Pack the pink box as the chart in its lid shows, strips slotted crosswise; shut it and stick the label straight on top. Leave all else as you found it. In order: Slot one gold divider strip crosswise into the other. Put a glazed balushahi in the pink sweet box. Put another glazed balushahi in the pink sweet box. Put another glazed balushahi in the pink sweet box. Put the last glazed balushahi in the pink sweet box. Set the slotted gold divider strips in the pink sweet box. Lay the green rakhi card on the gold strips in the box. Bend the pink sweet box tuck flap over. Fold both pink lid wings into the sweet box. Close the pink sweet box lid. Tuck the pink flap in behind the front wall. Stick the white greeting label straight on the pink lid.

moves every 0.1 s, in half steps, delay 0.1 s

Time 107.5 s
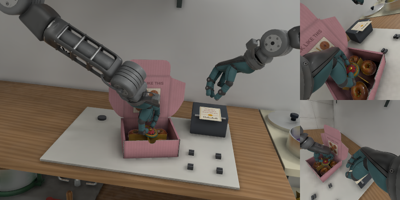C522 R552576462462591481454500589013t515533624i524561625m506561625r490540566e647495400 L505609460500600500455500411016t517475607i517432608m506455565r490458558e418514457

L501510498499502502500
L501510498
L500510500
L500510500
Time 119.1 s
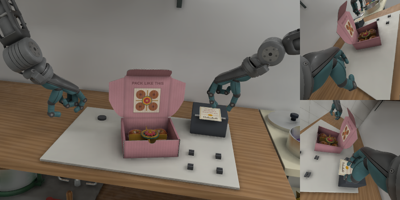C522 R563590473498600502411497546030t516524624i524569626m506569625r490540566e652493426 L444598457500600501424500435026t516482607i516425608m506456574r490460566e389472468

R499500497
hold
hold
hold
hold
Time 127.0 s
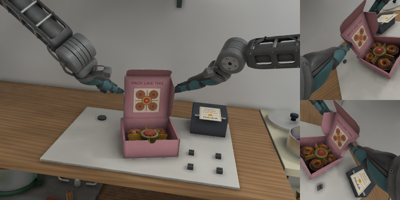C522 R540590466500600503444497583028t551605575i527643597m505653602r483645598e628513400 L469591456499600503467503405029t553395575i527357597m505347602r483360603e395488460

R500498524498460499500 L494498523499540502500t505501499r500496495
R497498525500458500500 L494498523499540502500r500497496
R498498523500460500500t504499499 L494498523499538502500t504501499
R499498522500464500500 L497500521500536500500t504501499
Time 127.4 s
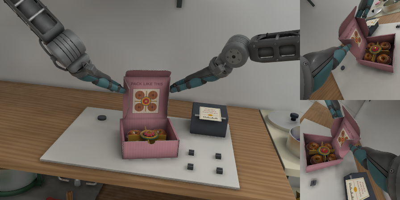C522 R539590471500600503422498563030t556604575i527643597m505653602r483645598e635511415 L468590461499600503442502419030t556396575i527357597m505347602r483358601e392481466

R499500517498474499500t503499499 L497500516500526500500t503501499
R498500510498486499500 L498500508500514500500
hold
Rt502499500 Lt500500499
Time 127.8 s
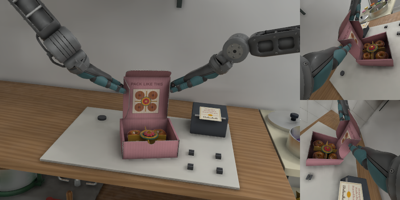C522 R539589474500600503412498547030t558603574i527643597m505653602r483645598e637509426 L467590464499600503428502431031t558397574i527357597m505347602r483358601e391477469

Rt503499500 Lt501500500
R500500500 Lt498499500
R501500498503500499500t500500499 Lt497499500
R501504487514498502500 L504506486512500503500t497499500
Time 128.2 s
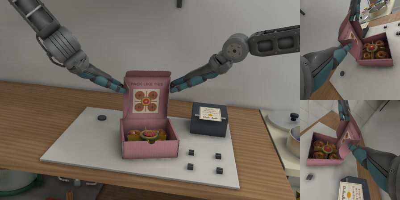C522 R539589474500600503411498547031t560602574i527643597m505653602r483645598e637509427 L467590464500600503427502431030t558397574i527357597m505347602r483358601e391477469

R501508474529498504500t499501500 L506512472528498506500
R503514464538498504500t499501500 L509516462537496506500
R503514470540500505500t498501500 L506516468541498508500t499499500e527562464
R501516478541500506500t497501500 L505516476541500508500
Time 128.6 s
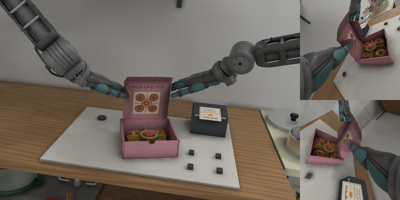C522 R539591470497597523411487544030t558603574i527643597m505653602r483645598e637510415 L468592460497597522428513431030t555396574i526356597m505347602r483358601e393484464

R501518478541500506500t496502500e446506377 L504518477541500508500
R501520478540500505500t498501500i500500501 L504520477538500509500
R499520482536500503500t498501500 L504518482535500509500t501501500
R501522483534500502500t498501500 L502518486533500509500i502501501
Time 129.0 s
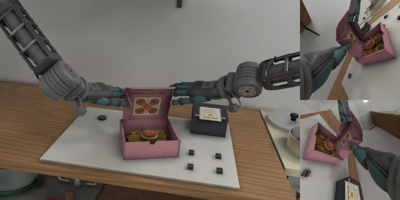C522 R539594468492587549412471538030t556604574i526644596m505653602r483645598e626511391 L469596456492587548427528437029t555396574i525356596m505347602r483358601e399495456

R506526483534500502500i501499501 L502522486536500508500
R507528479537500501500i501498502 L502526486540500509500t499500500
R506528483539500500500 L500526485539502511500t499500500
R506522487537496497500i502500500 L497522488531506514500t497499500i501500500
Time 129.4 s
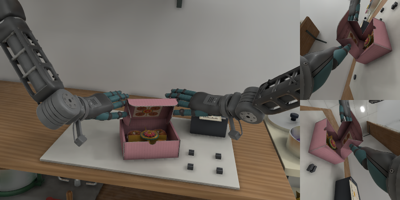C522 R540598465490572569413460529028t555604574i526642598m505653602r483645598e596510369 L469600454489571569426540447030t556397574i527357597m505347602r483358601e408505448

R508516493526488487500t500500501i502501498 L489514491517514521500
R510510498513480477500 L485508493504520526500
R510504502503478470500t501500500 L485504495494522528500t499499500
R509498504499480473500 L490500498489520524500t501500500i499500500
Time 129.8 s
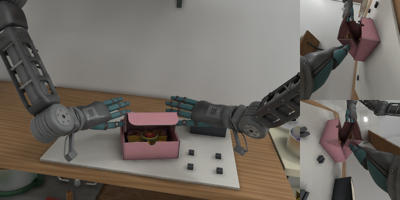C522 R542601464489562578407466513029t555604575i527643597m505653602r483645598e588511369 L467602453487562578415533460029t554396574i528357597m505347602r483358601e412509445

R505498502497488483500 L495498498492512514500t502500500
L498500499498506505500
R501500498t498501500i500499501 L500500500499502502500i500499499
Rt499500500
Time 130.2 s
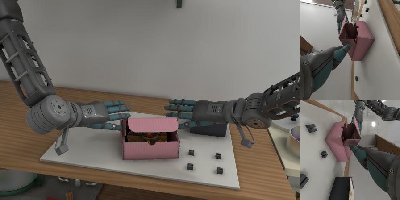C522 R543601464490564576403476507030t557604574i527643596m505653602r483645598e597510370 L466602452488564576409524465029t556396574i526357597m505347602r483358601e408505448

Ri500500501 Lt501500500
Rt501499500 Li501500500
R502490501496500498500t501500500
R503466503485500495500i500500499
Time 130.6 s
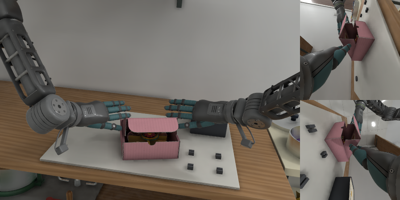C522 R543601464490564576403476507030t556604574i527644597m505653602r483645598e597510370 L465602452488564576409523465030t557396574i527356596m505347602r483358601e408505448

R496440498476506495500i499500500 L501500498t499500500
R473424483475520506500 L503500499500502500500
R442422469478530519500 L499500497i500501501
R421426466479538528500 L495500496500502500500
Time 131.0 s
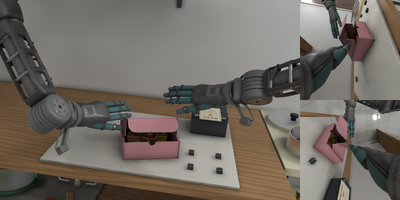C522 R540589461495575566405477519030t556604574i526644597m505653602r483645598e614506372 L466602452488564576409524466030t556396574i527356596m505347602r483358601e408505448

R423432476477540527500 L499500497500502500500
R430446479473542525500i501500500
R440462482472544522500
R447478476470546522500
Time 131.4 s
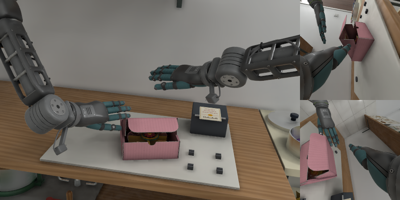C522 R525576456497585552420466550030t556604574i527644597m505653602r483645598e606503364 L466602452489564576409524466030t556396574i526357597m505347602r483358601e408505448

R453488474468546518500 Li501500500
R457496474467546514500e392460462
R454500470467546514500e411470479
R451504467468548512500e434484494 Li502500500
